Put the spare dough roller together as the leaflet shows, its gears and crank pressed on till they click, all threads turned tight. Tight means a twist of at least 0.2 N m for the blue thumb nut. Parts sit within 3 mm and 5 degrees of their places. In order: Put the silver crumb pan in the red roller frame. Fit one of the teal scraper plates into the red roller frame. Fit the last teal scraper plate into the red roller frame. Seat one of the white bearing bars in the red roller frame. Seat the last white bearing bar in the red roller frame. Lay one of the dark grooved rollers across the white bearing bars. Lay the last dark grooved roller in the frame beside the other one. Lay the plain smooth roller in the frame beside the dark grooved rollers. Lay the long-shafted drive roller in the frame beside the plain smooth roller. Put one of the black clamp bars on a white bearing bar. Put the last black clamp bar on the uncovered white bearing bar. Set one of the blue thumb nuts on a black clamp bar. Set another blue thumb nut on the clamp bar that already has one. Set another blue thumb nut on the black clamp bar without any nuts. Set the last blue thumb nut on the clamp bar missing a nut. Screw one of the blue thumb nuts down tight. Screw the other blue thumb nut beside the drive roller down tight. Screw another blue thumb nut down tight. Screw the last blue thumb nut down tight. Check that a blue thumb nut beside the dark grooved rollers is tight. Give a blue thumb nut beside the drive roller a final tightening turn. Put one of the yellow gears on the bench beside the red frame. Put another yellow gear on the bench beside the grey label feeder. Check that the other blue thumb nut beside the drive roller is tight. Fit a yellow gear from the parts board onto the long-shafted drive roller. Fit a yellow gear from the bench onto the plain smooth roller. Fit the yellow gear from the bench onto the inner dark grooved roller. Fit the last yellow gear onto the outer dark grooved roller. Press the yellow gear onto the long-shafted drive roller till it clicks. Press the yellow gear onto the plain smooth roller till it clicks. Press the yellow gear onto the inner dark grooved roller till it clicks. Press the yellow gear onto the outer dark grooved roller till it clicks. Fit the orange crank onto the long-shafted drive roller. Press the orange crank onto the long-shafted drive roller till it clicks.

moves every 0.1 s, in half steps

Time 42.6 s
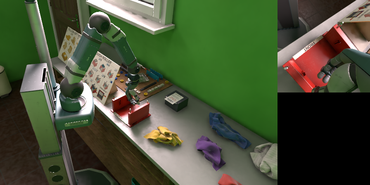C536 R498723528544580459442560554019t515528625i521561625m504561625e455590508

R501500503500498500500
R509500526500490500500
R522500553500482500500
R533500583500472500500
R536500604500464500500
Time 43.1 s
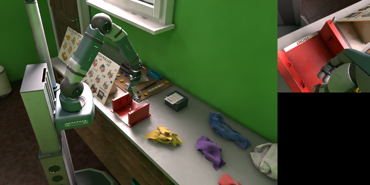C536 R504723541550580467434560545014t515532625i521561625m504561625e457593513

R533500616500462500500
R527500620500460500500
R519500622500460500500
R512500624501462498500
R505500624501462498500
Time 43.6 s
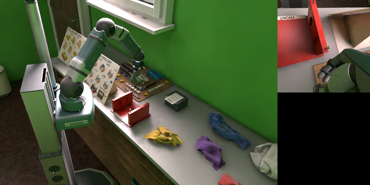C536 R509723570558580483423560522014t515532625i521561625m504561625e459603528

R498500624501462498500
R492500623501464498500
R485502622501464498500
R476504621500464500500
R467506620500464500500
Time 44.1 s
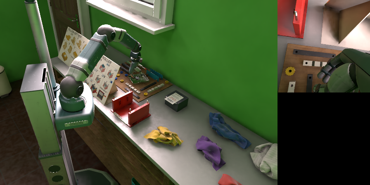C536 R505724606560580504420560493014t515532625i521561625m504561625e457617543

R456512615501464498500
R444522604503464499500
R435538586501464498500
R431554567500468500500
R450560541500480500500
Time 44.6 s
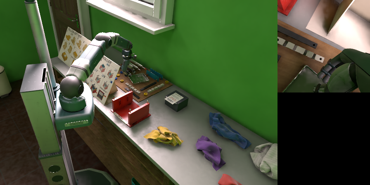C536 R490733629556580521426560470014t515532625i521561625m504561625e450633556

R475556519503490499500
R492536504
R498514499
R501500498500500500500
R501498498
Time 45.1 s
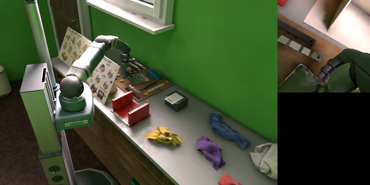C536 R488739630555580524427560469014t515532625i521561625m504561625e449638558

hold
R500502500
R500518500500502500500
R500536500
R500542500500502500500
R500538500
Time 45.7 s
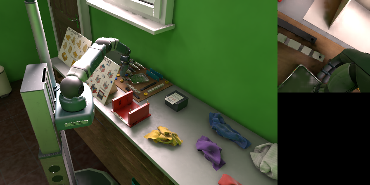C536 R488745630556580523426560469014t515532625i521561625m504561625e450643559

R500522500
Rm500501501
hold
Rm500504502
hold
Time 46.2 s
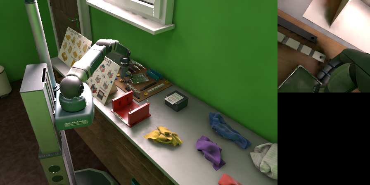C536 R488747630556580523426560469013t516532625i521561625m504559624e450644559

Rm499505502
hold
Rm499506502
R502506501t500505500i500495500m500498502
R502508501m500497501
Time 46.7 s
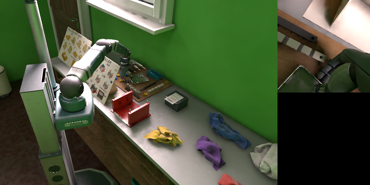C536 R488747630556580523426560469009t516534625i521559626m504557625e450644559

R502510501t500505500i500495500m500496501
Rt500501500i500495500m500502500
R503508499i500495500
Rt500503499m500501500
Rt501515495i499493497m500497500
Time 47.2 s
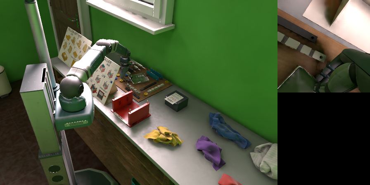C536 R488748630556580523426560470005t515534625i521554626m504554624e450645560

Rt502527489i499487493m500494498
Rt504535484i498481490m500492497
hold
Rt503529486m501493496
R502498501
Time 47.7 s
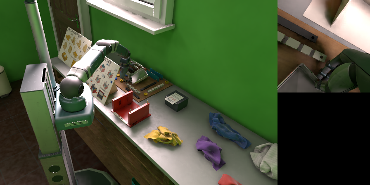C536 R488748631556580523426560470000t516540624i523552625m504552624e450645560

R502476501500502500500i497482490
R501446498500504500500m500492496
R501408498504514498500
R501384498507528497500
R506374487509544497500
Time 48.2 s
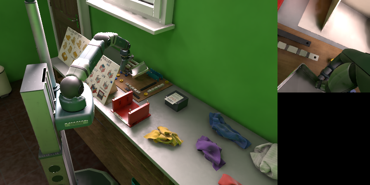C536 R489729630559579517423562482000t515540624i519553624m504552624e449633556

R516378470511556498500
R528396444516572498500
R537418424519586501500
R543448408521592502500
R545474398519594503500
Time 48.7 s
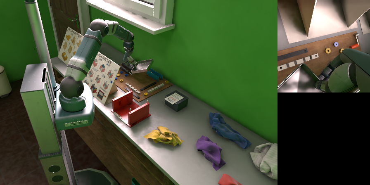C536 R496708614562578490430561538000t515540624i519553624m504552624e449609542

R542490391521594505500
R538496390523592506500
R532496389524592507500
R527496388524592507500
R523496388526592508500
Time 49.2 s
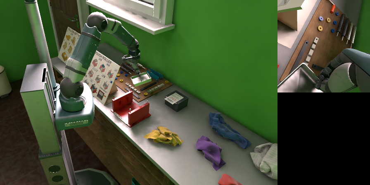C536 R504707582533587464490542590000t515540624i519553624m504552624e450595524

R518498387529590507500
R515500389530590509500
R509506390530590509500
R505522397532586510500
R501538406533580508500
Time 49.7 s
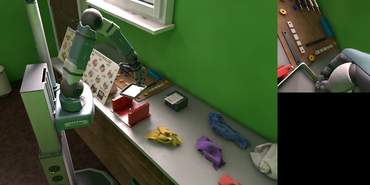C536 R504710556500597478558518579000t515540624i519553624m504552624e447586507

R502552433525562505500t503527487i500481491
R504554462517540504500
R504538483508518503500
R502516494502506501500
hold
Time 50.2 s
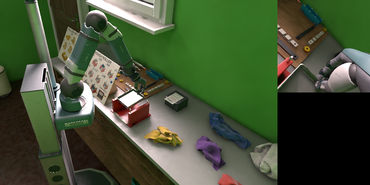C536 R504719550493599490576512564000t515540624i522552625m504552624e451588507

hold
R503502499494498506500
R503508499491496510500
R501522498
R500536500
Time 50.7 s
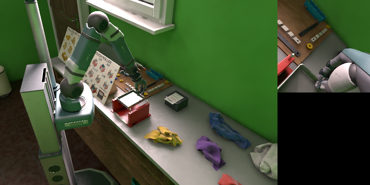C536 R504722549489598485575518564000t515540624i522552625m504552624e453589508

R500546500499500502500
R500548500
R500548500
R500546500
R500546500
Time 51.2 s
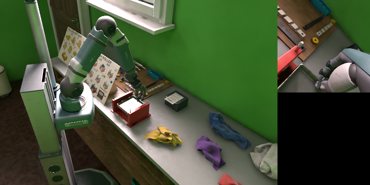C536 R504734549489598485575518564000t515540624i522552625m504552624e461596514

R500546500
R499544497
R499540497
R500534500
R500526500
